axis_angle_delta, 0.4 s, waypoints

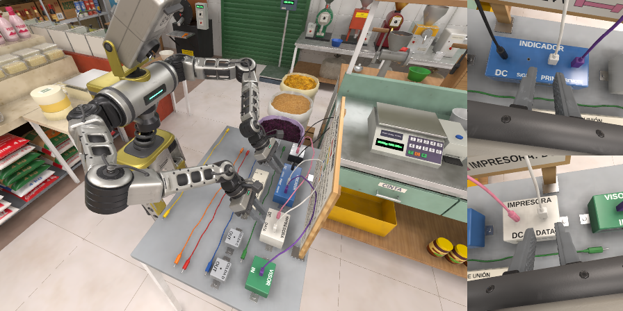R 582 -160 120, 66 2 -75, 9 -99 5, 27. L 582 82 115, 67 0 -75, -6 -100 -6, 24. Base. Camera 638 -545 747, -28 67 -69, 92 39 1

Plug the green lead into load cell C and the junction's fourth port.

right position: -0.8 -2.0 1.0; rotation: -0.49 0.50 0.72 30.0
left position: -1.4 5.9 1.0; rotation: 0.55 0.59 -0.60 30.2; gripper: 2.4
base: 0.0 0.0 0.0
